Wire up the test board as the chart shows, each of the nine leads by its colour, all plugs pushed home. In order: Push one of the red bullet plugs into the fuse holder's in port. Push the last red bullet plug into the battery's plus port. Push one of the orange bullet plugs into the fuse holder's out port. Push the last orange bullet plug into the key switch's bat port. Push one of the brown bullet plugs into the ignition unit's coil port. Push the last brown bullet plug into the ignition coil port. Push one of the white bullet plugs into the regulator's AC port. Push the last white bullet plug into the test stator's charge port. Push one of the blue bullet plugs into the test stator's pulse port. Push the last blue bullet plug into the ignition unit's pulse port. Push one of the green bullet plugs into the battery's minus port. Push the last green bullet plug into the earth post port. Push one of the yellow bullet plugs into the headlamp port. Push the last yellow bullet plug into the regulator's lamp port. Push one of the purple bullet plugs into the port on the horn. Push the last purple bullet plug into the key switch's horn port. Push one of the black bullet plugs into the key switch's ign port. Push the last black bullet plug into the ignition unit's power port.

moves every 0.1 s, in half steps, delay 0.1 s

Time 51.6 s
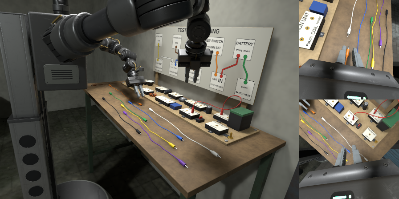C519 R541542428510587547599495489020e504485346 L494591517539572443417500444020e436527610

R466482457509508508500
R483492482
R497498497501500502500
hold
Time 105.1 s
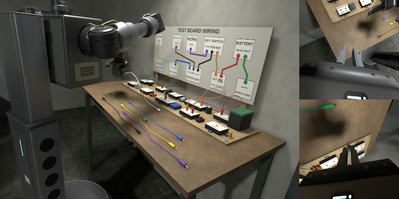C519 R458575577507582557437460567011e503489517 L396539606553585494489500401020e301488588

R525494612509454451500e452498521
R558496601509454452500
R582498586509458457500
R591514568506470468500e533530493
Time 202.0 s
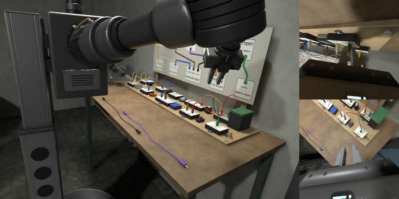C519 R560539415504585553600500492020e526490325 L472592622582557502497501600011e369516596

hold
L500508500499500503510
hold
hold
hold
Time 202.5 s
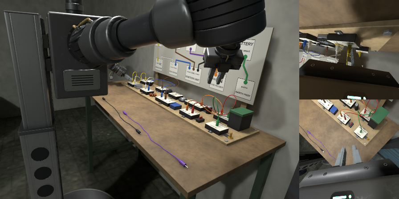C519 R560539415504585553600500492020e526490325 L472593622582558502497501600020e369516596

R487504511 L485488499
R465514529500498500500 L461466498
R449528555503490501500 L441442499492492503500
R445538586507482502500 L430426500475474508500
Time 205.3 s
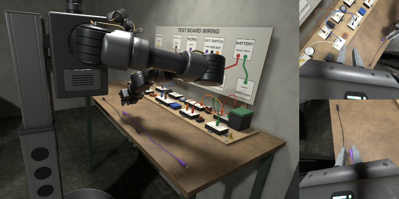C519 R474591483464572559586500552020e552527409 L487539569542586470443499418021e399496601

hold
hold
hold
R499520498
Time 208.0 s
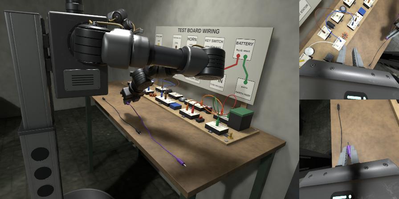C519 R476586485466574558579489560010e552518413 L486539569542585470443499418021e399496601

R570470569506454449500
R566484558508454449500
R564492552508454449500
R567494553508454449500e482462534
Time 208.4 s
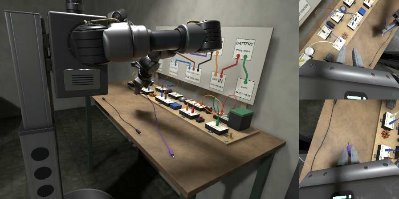C519 R490579499476582552546463581010e549500423 L486539569542585470443499418021e399496601

R566496558509454451500e480464534
R569494561508454449500e477466537
R569494561508454449500e478474535
R570494563508454449500e478480535
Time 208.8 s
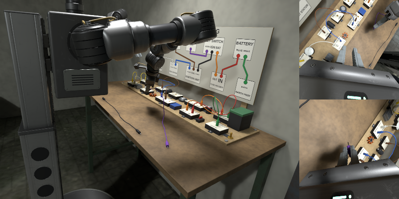C519 R504577511489586551500449586010e544492430 L486539569542585470443499418021e399496601

R573494564508454449500e477480533
R573494564508454449500e479484531
R573494564509454451500e482492527
R571496565509454451500e484500527
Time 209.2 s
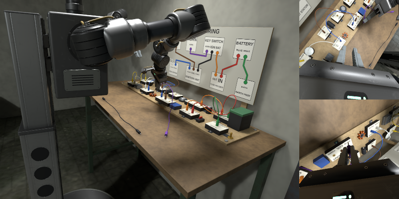C519 R517577523502585553458452577010e539489437 L486539569542585470443499418021e399496601

R570496563509454451500e484502527
R572496562510454450500
R573494566510454448500e491522522
R573498566509456451500e496540520
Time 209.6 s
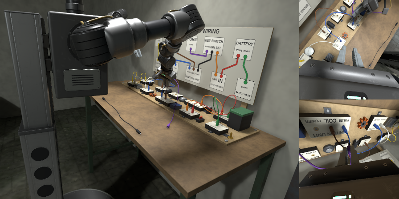C519 R534575539513578562417474550010e536489443 L486539569542585470443499418021e399496601

R576510567507464459500e499564522
R569524561505474473500e498580524
R548540543504486486500e494576521
R524548519502496495500e496560512
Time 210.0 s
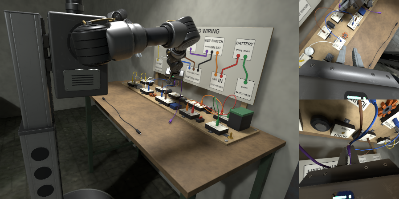C519 R547576552516571569404496527010e535501448 L486539569542585470443499418021e399496601

R504540505
R499526498
R499514498 L499498498
R499510498
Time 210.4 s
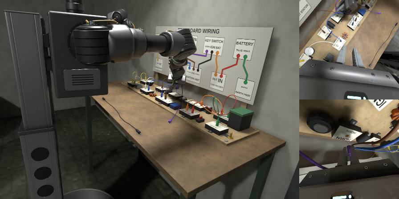C519 R552585556517569570403500523010e534510450 L486539569542585470443499418021e399496601

hold
hold
hold
hold
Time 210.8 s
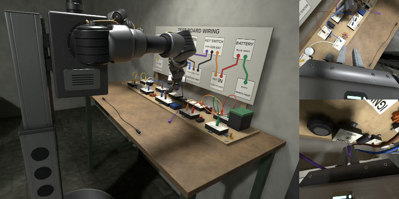C519 R552586556517569570403500523010e534510450 L487539569542585470443499418021e399496601

hold
hold
R501508502
R499516503502500499500
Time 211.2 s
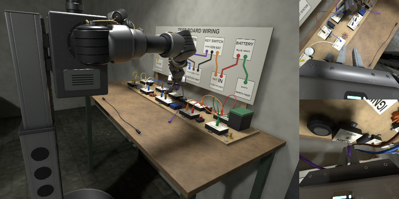C519 R552586556517569570403500523010e534510450 L486539569542585470443499418021e399496601

R498520501e502526495
R499520498e503526497
R500520500e500526500
R500520500
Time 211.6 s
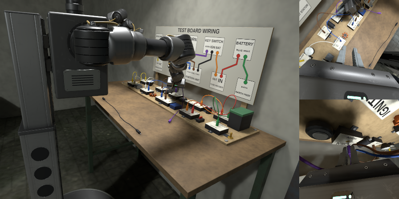C519 R552590556517569571403500523010e534515450 L486539569542585470443499418021e399496601

R500526500
R500528500
R500524500
R500524500
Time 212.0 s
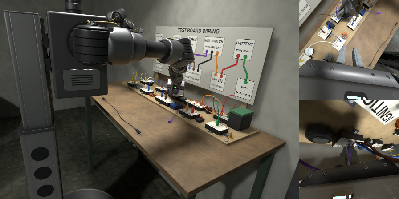C519 R552592556517568572403500523010e534518450 L486539568542585470443499418021e399496601

R500514500
R500504500
hold
hold
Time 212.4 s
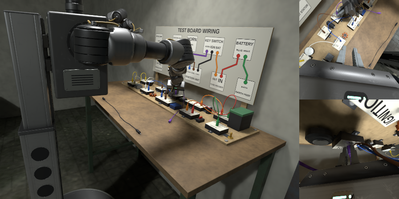C519 R552593556517568571403500523010e534519450 L486539569542585470443499418021e399496601

hold
R500504500498500501510
hold
hold
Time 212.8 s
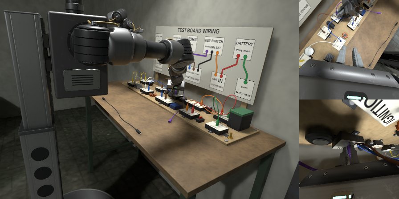C519 R552593556517568571403500523010e534518450 L486539569542585470443499418021e399496601

hold
R495488487
R491466467
R488434447501506504500 L506504485500502500500
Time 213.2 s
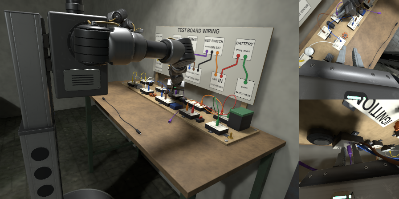C519 R551592554517569570403500523020e534518450 L486539569542585469443499418021e399496601

R484410434503518514500 L517510458500504500500
R483398425505532526500e537418428 L530520428500512500500
R486402427507544538500 L541528404502526499500
R491420423507552544500 L545534392502536499500
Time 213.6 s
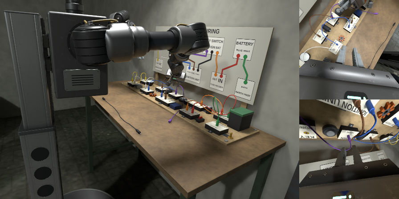C519 R549576542519569570407491535020e543503436 L490541561541585468439499421021e405496602

R496436415505556547500 L549536388502540499500
R503452404505556547500 L549536388502542499500e612496476
R507464398507556546500 L547532389502544499500e614496469
R507474392507558546500 L546532387502544499500e619500459
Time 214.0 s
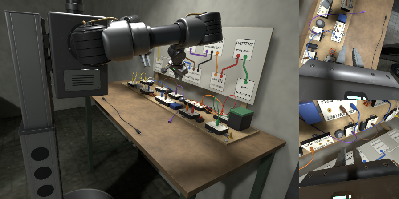C519 R548561522523573564439459568020e548495422 L501550535529586458417500444021e427495599

R509476391507558546500 L548534386502542499500e622504448
R510476393507556546500 L549534388502542499500e620504438
R510478393505556547500 L547534389502542499500
R510478393505556547500e501480411 L545532392502542499500
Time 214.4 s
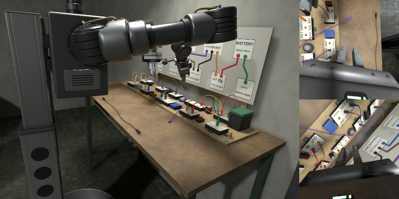C519 R550556500523577559487442581020e552492403 L512557512514587452404501473021e453495588

R509476391507556546500e496482402 L545534392502542499500
R507476392507556546500 L545532392502542499500
R509478391505556547500 L545534392502540499500
R509476391505558547500 L546540393502540499500
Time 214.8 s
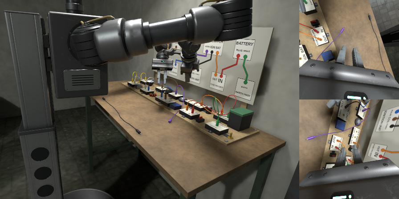C519 R552551477520582554538443572020e552489383 L522564489499587452400501504021e476497569

R509476391507558546500 L542554399502540499500
R509476391507558546500 L536568414502536499500
R509478391508556548500e461504393 L529582435502528499500
R510476393508556548500 L519582457502518499500
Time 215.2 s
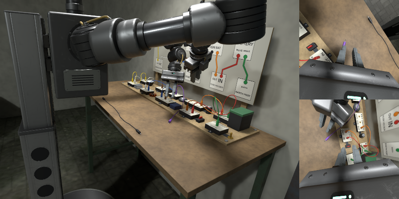C519 R555547457515584552575456549020e548489361 L530574471487588454404500528021e492501544

R509476396505556547500 L510568480
R510476393505554545500 L502548495499500498500
R511474389506550542500 L500532500e502514499
R509478396505538532500 L500518500e500504500
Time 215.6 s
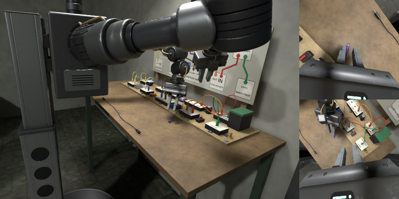C519 R557542434508585551598484512020e538492340 L532589465483588456407500536021e496509533

R507482409502522518500 L500510500
R504488437501510508500
R504492473
hold
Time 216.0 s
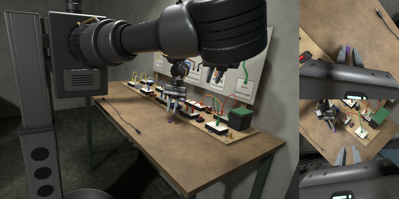C519 R559538416504585553600500493020e529495327 L533591465483588456407500536021e496510533

hold
L500500500
L499512498
L500532500
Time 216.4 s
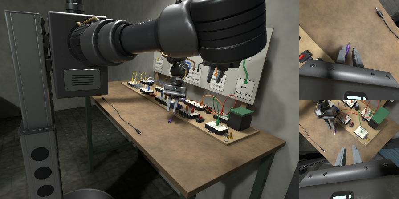C519 R559538415504585552600500493020e529495327 L533592465484588456407501536021e496510533

L501542502500502500500
L501540504
R498500501 L501534502
L500526500
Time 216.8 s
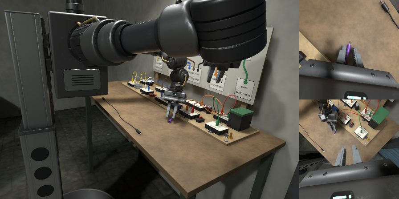C519 R559538415504585552600500493020e529495327 L533600465483588456407500537021e497515531

L498516501
R500500500 L498510501
hold
L500502500
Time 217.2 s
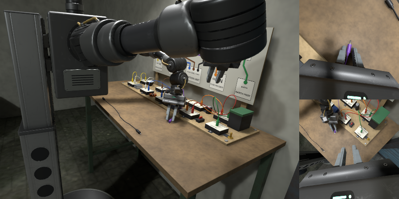C519 R559538415504585552600500493020e529495327 L533603465483588456407500537021e497517531

hold
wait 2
L500500500501500502479
hold
L500500500500500500500
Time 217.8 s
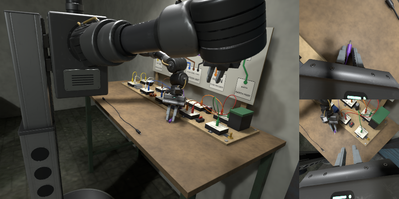C519 R559538415504585552600500493020e529495327 L533603465482588456407500537021e497518530

hold
hold
hold
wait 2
L500468500
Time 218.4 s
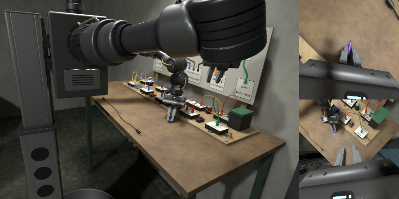C519 R559538415504585552600500493020e529495327 L533603465483588456407500537011e497518530

L501436504505502496500
L507410514519508483500
L515402526535514471500
L531416547545518464500
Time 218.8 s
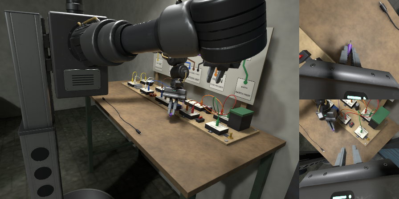C519 R559538415504585552600500493020e529495327 L534592467486591462408503539011e497508531

L543440565549520458500
L552466579551522457500e490422463
L559482587553522457500e491440461
L560490589552522455500
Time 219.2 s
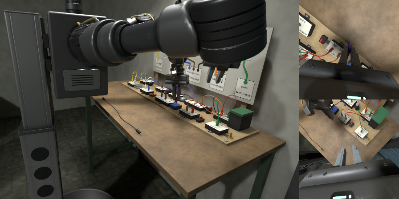C519 R559538415504585552600500493020e529495327 L542579479511599495417512554011e495488525

L558492590552520455500e499488479
L558492590552520455500e504506486
L560492589552522455500e509526495
L560494589552522455500e511536501
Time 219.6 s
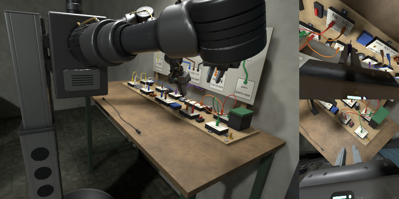C519 R559538415504585552600500493020e529495327 L554576498542586527430512570011e495483521

L558496590550520455500e511548509
L558504588544518462500e510568535
L554516583534514469500e504578556
L538534561519508483500e502578554
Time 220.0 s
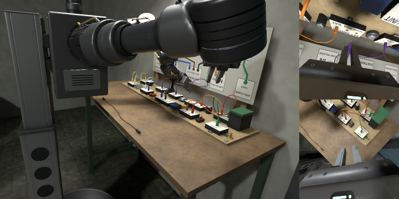C519 R559538415504585552600500493020e529495327 L566575516569556545444503583011e497493524

L518544534e499564540
L506540513e500548523
L501528502e501536515
L497516499
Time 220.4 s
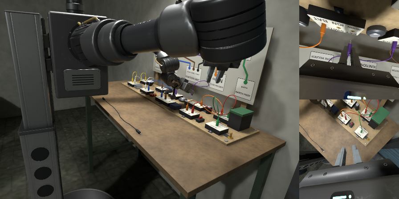C519 R559538416504585552600500493020e529495327 L571582525575547547447500585011e496506532

L498508501
hold
hold
hold
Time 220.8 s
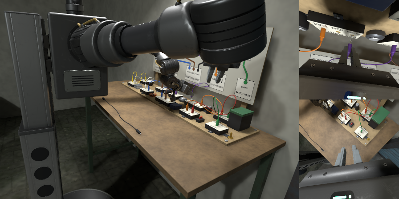C519 R559538415504585552600500493020e529495327 L571585525575547546447500585011e496509533

hold
L503506501501498497500
L503512503
L501514502501500497500
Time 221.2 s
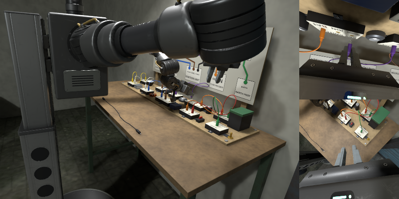C519 R559538415504585552600500493020e529495327 L572585525575546547447500585011e496509533

L500510500e499516509
L500512500e498520511
L501516502e497522510
L498520501
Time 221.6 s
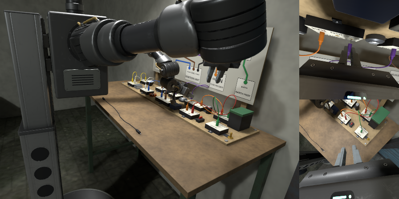C519 R559538415504585552600500493020e529495327 L572588525575546547447500585011e496513534

L500526500
L501528502
L501528502
L501528502
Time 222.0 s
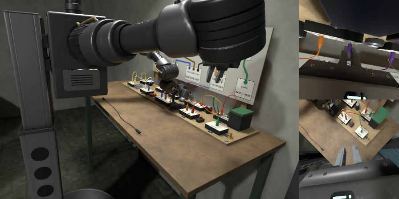C519 R559537415504585552600500493020e529495327 L572591525576544548447500585011e496516534

L501522502
L501516502
L501512502
L501510502
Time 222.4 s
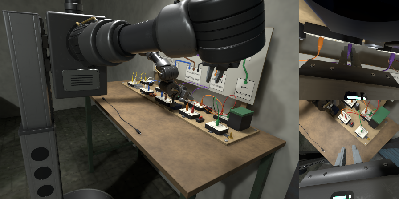C519 R559538415504585552600500493020e529495327 L572591525576543548447500585011e496517533

hold
hold
L501506502
L501502502
hold
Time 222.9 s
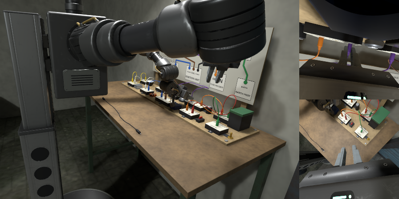C519 R559538415504585552600500493020e529495327 L572591525576544548447500585011e496517534

hold
hold
L500502500501500502510
L500502500501500502509
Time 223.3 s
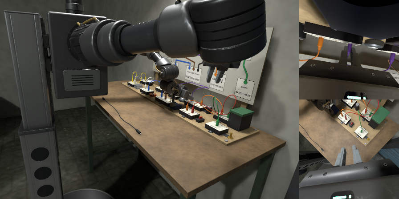C519 R559538415504585552600500493020e529495327 L572591525576545547447500585011e496516534

hold
hold
L487492494
L464478481
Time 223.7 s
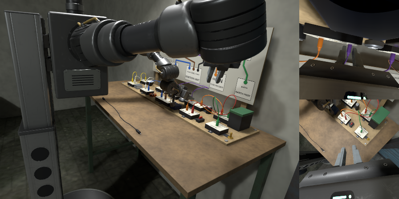C519 R559538415504585552600500493020e529495327 L572592525575546547447499585020e496516534

L447456467492496501500e501482496
L436430456482492504500e509432471
L431412454469484508500e505374454
L429406454455474511500e489340461
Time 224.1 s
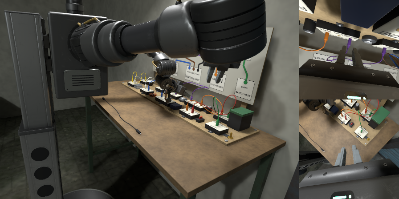C519 R559538416504585552600500493020e529495327 L562583519574549546445505584020e496510532

L427420447446466516500e475350470
L424442431443466517500e468372475
L422468415439466519500e469402479
L425492405439466519500e479446494
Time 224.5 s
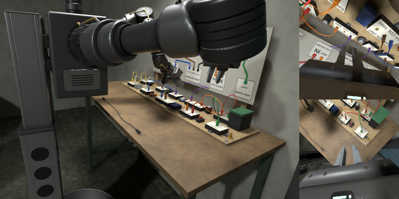C519 R559538415504585552600500493020e529495327 L547567507560570537429527565020e493480526

L426504401439468519500e489484512
L426508401440468516500
L428510400438468517500
L426510401438468517500
